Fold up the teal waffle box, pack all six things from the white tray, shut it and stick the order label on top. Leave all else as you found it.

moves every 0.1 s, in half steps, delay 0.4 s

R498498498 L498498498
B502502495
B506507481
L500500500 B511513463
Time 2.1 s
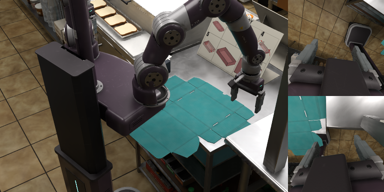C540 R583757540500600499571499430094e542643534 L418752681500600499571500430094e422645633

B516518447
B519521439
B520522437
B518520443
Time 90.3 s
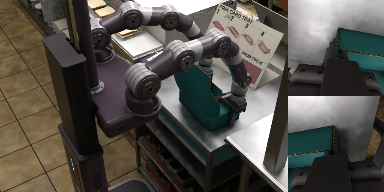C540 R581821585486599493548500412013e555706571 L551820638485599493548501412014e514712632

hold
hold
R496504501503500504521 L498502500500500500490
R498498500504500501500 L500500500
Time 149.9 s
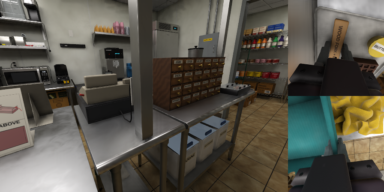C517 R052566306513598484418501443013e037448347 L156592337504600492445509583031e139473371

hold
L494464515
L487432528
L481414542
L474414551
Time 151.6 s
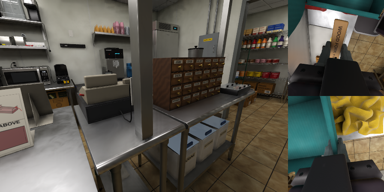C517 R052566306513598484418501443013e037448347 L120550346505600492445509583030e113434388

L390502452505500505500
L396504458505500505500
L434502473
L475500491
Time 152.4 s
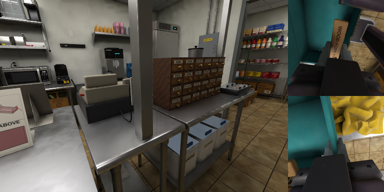C517 R051566305513598484418501443013e037448347 L079550327501600500444500583030e091445377

L500536500
L500574502
L502590502
L502580502
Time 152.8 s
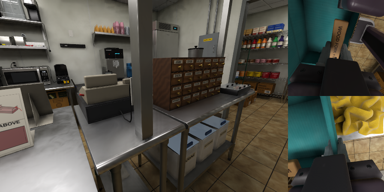C517 R052566306513598484418501443013e037448347 L078550327500600500444500583030e091445377

L500556504
L500530504
L500516502
L500512502
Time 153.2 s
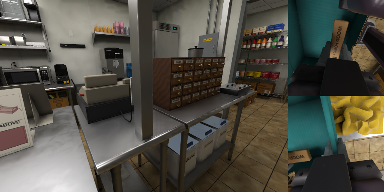C517 R052566305513598484418501443013e037448347 L078564326500600500444500583030e090456371

hold
L500502502500500500506
hold
hold
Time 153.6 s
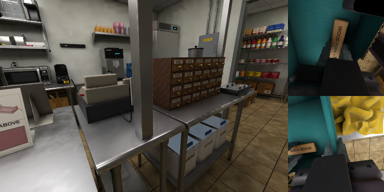C517 R052566306513598484418501443013e037448347 L078571327500600500444500583030e089459370

hold
hold
hold
L500454504
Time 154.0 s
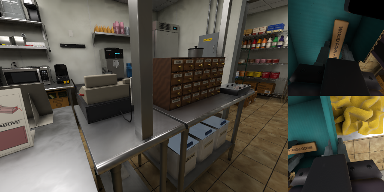C517 R052566306513598484418501443013e037448347 L078572327500600500444500583036e089460369

L502412504
L505396505
L513406511500500500507
L539428522
L568454534502498500511
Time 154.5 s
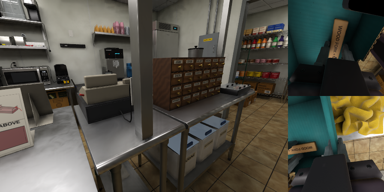C517 R052567305513598484418501443013e037448347 L078569327500600500444500583036e089458370

L596478549
L614494559502500500510
L620500563
L620504561500500498505
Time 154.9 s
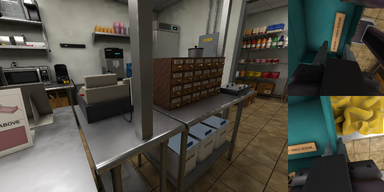C517 R051566306513598484418501443013e037448347 L084549329500600499444501583052e096442380

L611518556
L600536547
L585560536
L574580528
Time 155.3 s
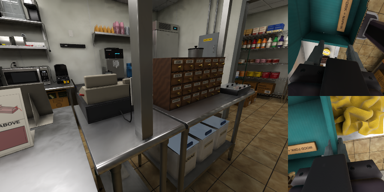C517 R052566306513598484418501443013e037448347 L107548341499600499443500582067e109435386

L567590520
L559588519
L536556516
L515520508
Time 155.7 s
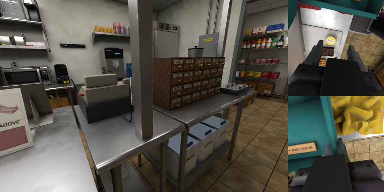C517 R052566306513598484418501443013e037448347 L124555349499600499443500582067e117438385

hold
hold
L500534502
L502568504500500498500
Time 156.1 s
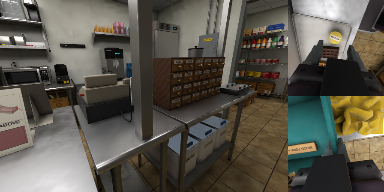C517 R052566305513598484418501443013e037448347 L136572352499600500443499582067e127450379

L502574504
L500560504
L500548504
L500538504
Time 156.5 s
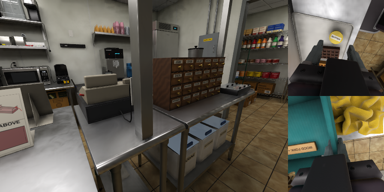C517 R052566306513598483418501443013e037448347 L136574352500600500443500582067e127452378

L500522502
hold
hold
L500498502500500500497
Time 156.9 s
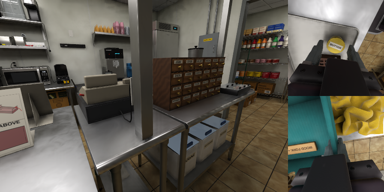C517 R052566306513598484418501443013e037448347 L137589353500600500443500582067e129466372

L500498502500500500496
hold
L500498502500500500497
hold
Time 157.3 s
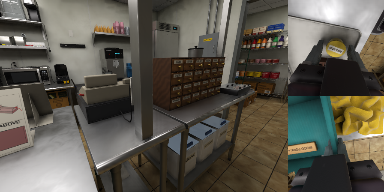C517 R052566306513598484418501443013e037448347 L137591353500600500443500582067e129467372

L498498502500500500497
hold
L500498502500500500497
hold
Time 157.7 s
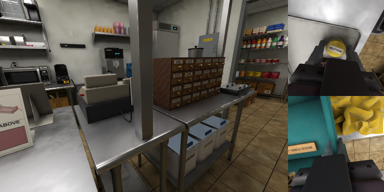C517 R052566306513598484418501443013e037448347 L137591353500600500443500582060e129467372

L500500502500500500497
hold
L500498502500500500497
hold
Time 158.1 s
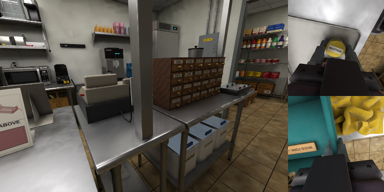C517 R052566306513598484418501443013e037448347 L137591353500600500443500582054e129467372

hold
hold
hold
L498456502
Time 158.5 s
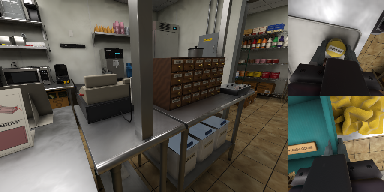C517 R052566306513598484418501443013e037448347 L137591353500600500443500582050e129467372

L494412503
L484390498
L469390496500500500500
L452388489
L438390483
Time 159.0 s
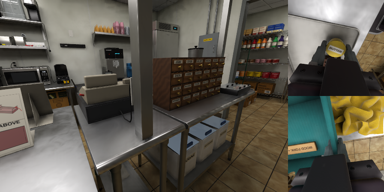C517 R052566305513598484418501443013e037448347 L136582352500600500443500582050e128459375

L429404474
L425422464
L422452449
L416480435
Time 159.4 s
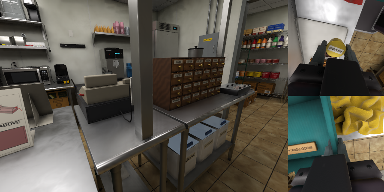C517 R052566306513598484418501443013e037448347 L127559350501600499443501582050e119441383

L413498426
L411502424
L411502424
L411502424
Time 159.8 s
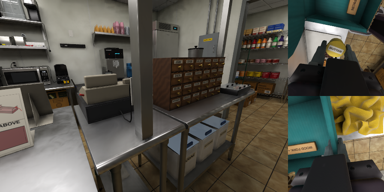C517 R052566306513598483418501443013e037448347 L111549339502600500443501582050e109438383

L413502424
L417502429
L447500456498500502500
L480500484
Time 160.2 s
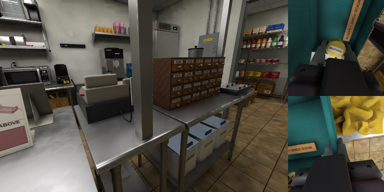C517 R052566305513598483418501443013e037448347 L093550322502600501443500582050e099447374

hold
hold
hold
hold
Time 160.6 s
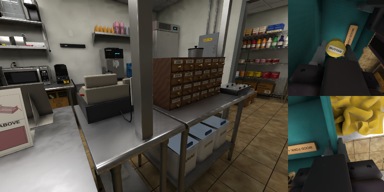C517 R051567305513598484418501443013e037448347 L082550312501600501443500582050e093455369

L505534505
L509570509500500502500
L507584509
L505574505
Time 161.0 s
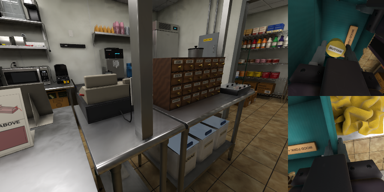C517 R052566306513598484418501443013e037448347 L082550312501600500443500582050e093455369

L500554504
L500532504
L500514502
L500504504498500500507
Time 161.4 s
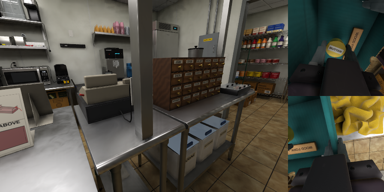C517 R052566305513598484418501443013e037448347 L083564313500600501443499582050e093462366

hold
L500498502500500500500
hold
hold
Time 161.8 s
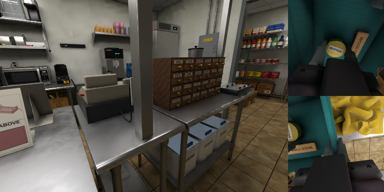C517 R052566306513598484418501443013e037448347 L083571313500600500443500582050e093467365

hold
L500454504
L502414504
L507398509
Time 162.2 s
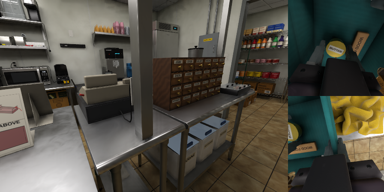C517 R052566306513598484418501443013e037448347 L083571313500600501443499582057e093468365

L516408518500500500503
L539432538
L563462559
L584484579
